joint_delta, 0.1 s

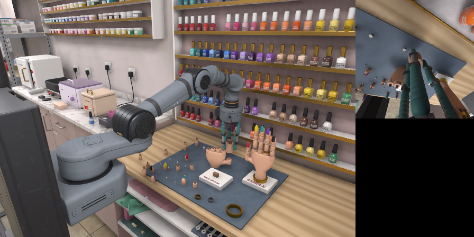R joints 16 -13 65 47 -23 80 -95, 717 -71 77, 1 0 -100, 93 -36 1, 40. Torso joints 762. Base. Camera -187 -622 620, 67 65 -36, 69 -72 -2

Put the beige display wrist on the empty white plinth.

R530469396598492513452492 B500500500
